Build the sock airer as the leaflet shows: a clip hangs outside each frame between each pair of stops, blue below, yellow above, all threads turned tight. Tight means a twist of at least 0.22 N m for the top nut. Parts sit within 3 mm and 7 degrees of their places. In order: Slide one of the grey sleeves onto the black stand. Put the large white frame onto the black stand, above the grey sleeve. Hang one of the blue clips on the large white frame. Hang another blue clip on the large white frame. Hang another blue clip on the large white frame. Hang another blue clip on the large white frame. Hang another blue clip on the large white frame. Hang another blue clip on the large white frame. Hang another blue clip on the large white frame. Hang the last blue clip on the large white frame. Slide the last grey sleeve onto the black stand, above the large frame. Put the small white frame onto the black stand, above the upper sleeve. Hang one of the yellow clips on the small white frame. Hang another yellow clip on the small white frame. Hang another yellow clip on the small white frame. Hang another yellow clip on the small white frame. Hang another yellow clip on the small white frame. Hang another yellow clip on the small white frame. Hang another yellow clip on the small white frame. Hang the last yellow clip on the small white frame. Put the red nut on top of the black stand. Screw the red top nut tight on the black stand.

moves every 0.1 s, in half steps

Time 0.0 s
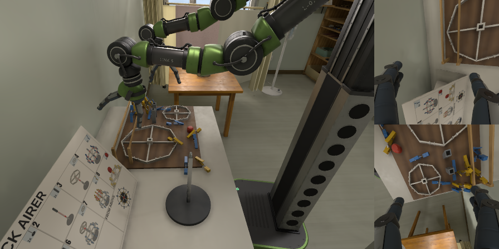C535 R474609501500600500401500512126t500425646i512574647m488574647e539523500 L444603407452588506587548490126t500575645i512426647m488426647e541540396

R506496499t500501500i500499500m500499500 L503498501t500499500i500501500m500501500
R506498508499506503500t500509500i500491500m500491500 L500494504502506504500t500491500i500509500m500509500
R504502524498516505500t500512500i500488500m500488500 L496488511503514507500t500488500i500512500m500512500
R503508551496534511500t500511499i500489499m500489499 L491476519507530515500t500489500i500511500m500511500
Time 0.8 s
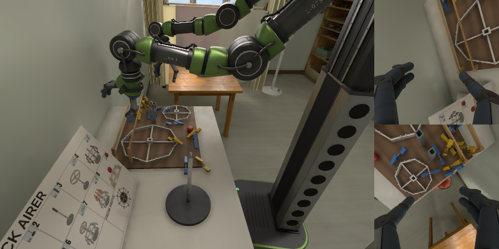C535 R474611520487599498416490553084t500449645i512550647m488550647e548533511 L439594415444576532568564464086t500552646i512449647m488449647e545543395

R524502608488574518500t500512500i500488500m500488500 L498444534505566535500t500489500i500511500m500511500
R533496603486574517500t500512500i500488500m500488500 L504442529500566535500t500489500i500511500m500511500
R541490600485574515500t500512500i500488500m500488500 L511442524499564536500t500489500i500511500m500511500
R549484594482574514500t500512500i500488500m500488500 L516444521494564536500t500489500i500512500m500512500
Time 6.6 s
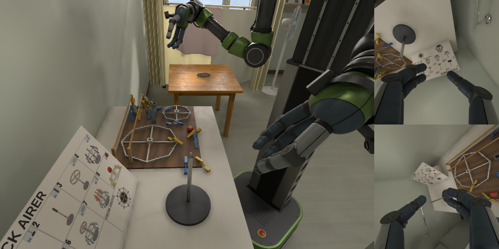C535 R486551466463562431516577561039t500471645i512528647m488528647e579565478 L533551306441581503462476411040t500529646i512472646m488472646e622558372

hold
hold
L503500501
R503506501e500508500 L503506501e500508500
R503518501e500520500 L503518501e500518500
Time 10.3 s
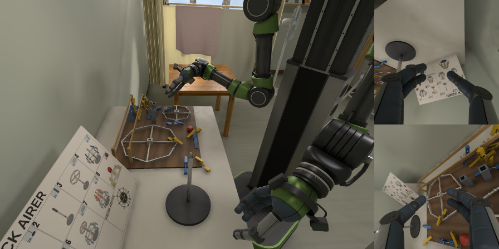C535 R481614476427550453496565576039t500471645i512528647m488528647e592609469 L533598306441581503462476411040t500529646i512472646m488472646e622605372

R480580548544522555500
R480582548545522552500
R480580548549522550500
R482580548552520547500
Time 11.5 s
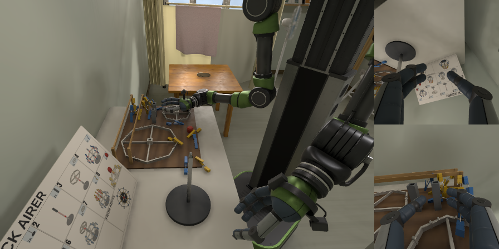C535 R472644495401509495495500600039t500471645i512528647m488528647e592609468 L533599306441581503462476411040t500529646i512472646m488472646e622605372

hold
R500498500
R494498501
R485500500
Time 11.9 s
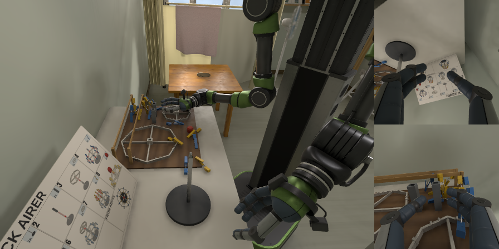C535 R472644495401509494494500600039t500471645i512528647m488528647e592609468 L533599306441581503462476411040t500529646i512472646m488472646e622605372

R469500499
R457502497
R453502497
R457502497
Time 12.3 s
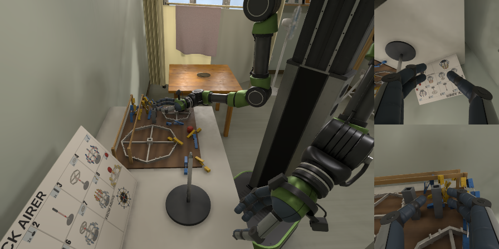C535 R464644494401509494494500600039t500471645i512528647m488528647e589610472 L533599306441581503462476411040t500529646i512472646m488472646e622605372

R470500501
R483500501
R494500501
hold
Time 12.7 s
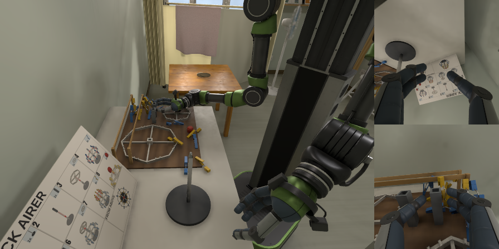C535 R461644494401509494494500600039t500471645i512528647m488528647e586611474 L533599306441581503462476411040t500529646i512472646m488472646e622605372

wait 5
R500500500
hold
hold
hold
Rt500504500i500495500m500495500
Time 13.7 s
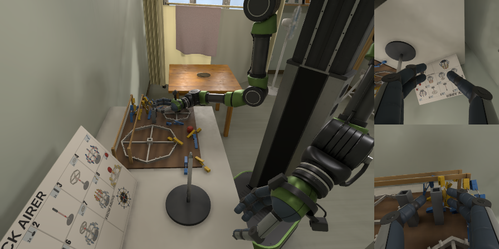C535 R461645494401509494494500600039t500471645i512528647m488528647e586611474 L533599306441581503462476411040t500529646i512472646m488472646e622605372

hold
Rt500504500i500495500m500495500
Rt500504500i500495500m500495500
Rt500504500i500495500m500495500
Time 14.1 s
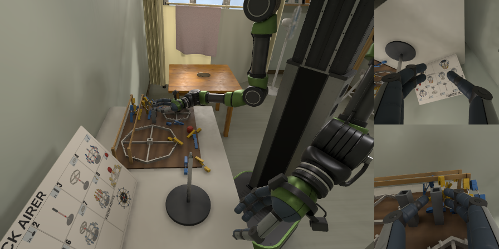C535 R461645494401509494494500600028t500476645i512521647m488521647e586611474 L533599306441581503462476411040t500529646i512472646m488472646e622605372

Rt500504500i500495500m500495500
Rt500504500i500494500m500494500
Rt500504500i500495500m500495500
Rt500504501i500494500m500494500
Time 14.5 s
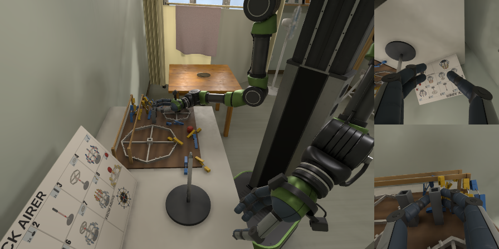C535 R461645494401509494494500600018t500480645i512516647m488516647e586611474 L533599306441581503462476411040t500529646i512472646m488472646e622605372

Rt500499501i500494500m500499500
Rt500502499i500497499m500497499
Rt500508496i500495497m500494497
Rt500514494i500492496m500490496
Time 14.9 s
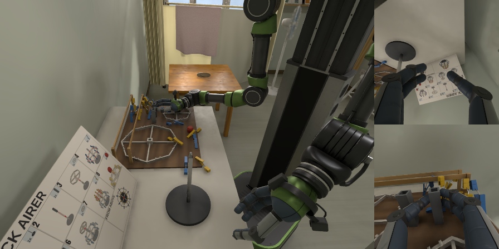C535 R461645494401509494494500600016t500481645i512514647m488515647e586611474 L533599306441581503462476411040t500529646i512472646m488472646e622605372

Ri500491496m500490496
R503496501
R503492501i500490496m500489496
R501484502
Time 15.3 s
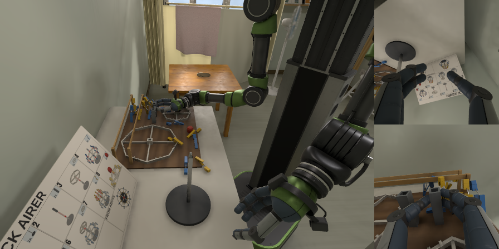C535 R461644494401509494494500600015t500482644i512514647m488515647e586611474 L533599306441581503462476411040t500529646i512472646m488472646e622605372

R501470502
R500456500
R500440496500498500500
R500426489499492503500
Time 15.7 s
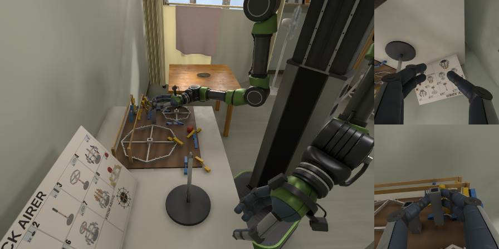C535 R461638494401509494494500600015t500482644i512514647m488515647e588611473 L533599306441581503462476411040t500529646i512472646m488472646e622605372

R500408467497478503500
R501396445495466504500
R505390419495454502500
R511392403495448502500
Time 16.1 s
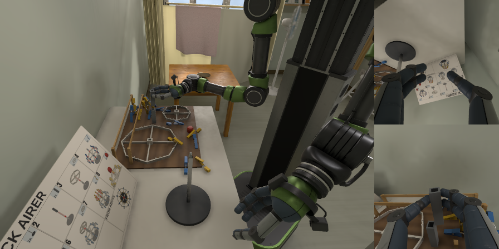C535 R461621485403507477478502597015t500482644i512514647m488515647e587611474 L533599306441581503462476411040t500529646i512472646m488472646e622605372

R518398389495444502500
R524404382495444504500
R528412378497444503500
R533418373496446502500
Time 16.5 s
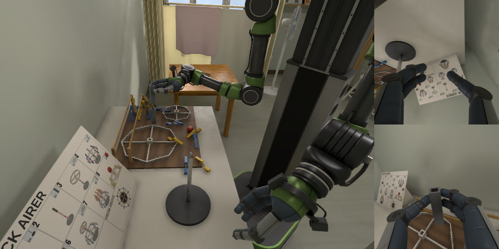C535 R465603461417505444444504583015t500482644i512514646m488515647e583611478 L533599306441581503462476411040t500529646i512472646m488472646e622605372

R536426370498446501500
R541432367498448501500
R545440366499450503500
R549446364498452501500
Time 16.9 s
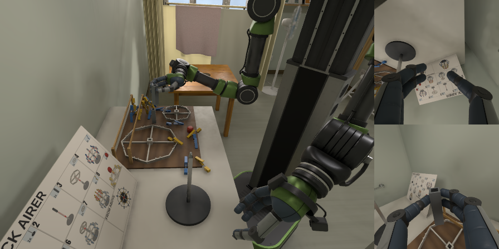C535 R472591438437505422422504563015t500482644i512514646m488515647e577612481 L532599306441581503462476411040t500529646i512472646m488472646e622605372

R551452361501452502500
R553456360501454502500
R555460359501454502500
R557464358501456502500
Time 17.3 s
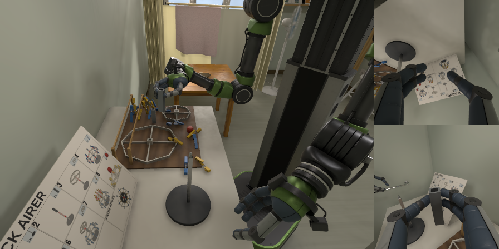C535 R481585416457505410410503543015t500482644i512514646m488515647e569612481 L533599306441581503462476411040t500529646i512472646m488472646e622605372

R559470357503458501500
R561472358503460501500
R563476358503460501500
R565480357503462501500
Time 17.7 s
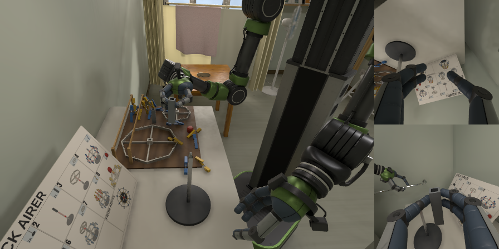C535 R491580391481507402402502520015t500482644i512514647m488515647e559611476 L533599306441581503462476411040t500529646i512472646m488472646e622605372

R565484357503464503500
R565490361503466503500
R560500379502470504500
R549514404501476502500
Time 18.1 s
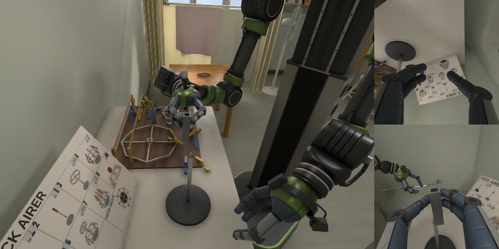C535 R504579365503509400400500497015t500482644i512514646m488515647e551608466 L533599306441581503462476411040t500529646i512472646m488472646e622606372

R532522440
R517524470
R507516492500498500500
hold
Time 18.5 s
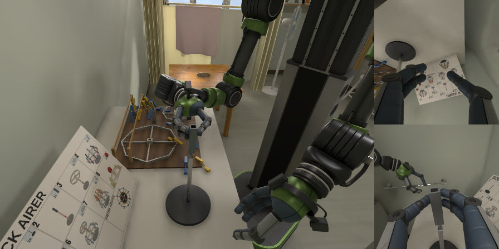C535 R507582359507509401400500493015t500482644i512514646m488515647e550607463 L533599306441581503462476411040t500529646i512472646m488472646e622606372

hold
hold
R499502503502502499500
R499504503501506497500
R499512503502508495500
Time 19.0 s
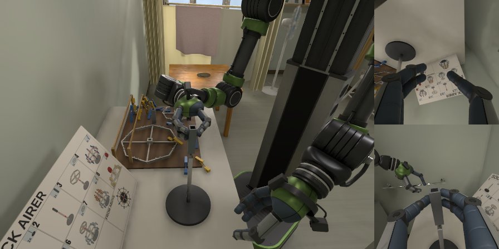C535 R506583359505509401400501495015t500482644i512514646m488515647e550607463 L533599306441581503462476411040t500529646i512472646m488472646e622606372

R500518504502508495500
R502524504
R501526502
R501526502
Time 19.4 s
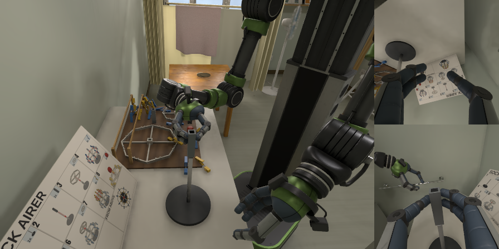C535 R506587359503510401400503497015t500482644i512514646m488515647e552608465 L533599306441581503462476411040t500529646i512472646m488472646e622606372

R501528502
R503536503
R503550501
R503566501
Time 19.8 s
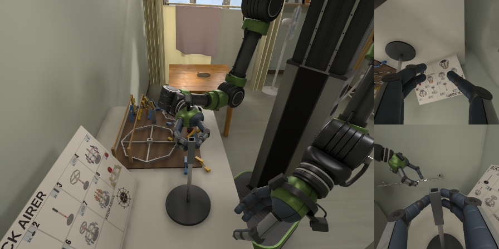C535 R506594359503510401400503497015t500482644i512514647m488515647e554608466 L533599306441581503462476411040t500529646i512472646m488472646e622606372

R501576502
R501584502
R501586502
R501588502
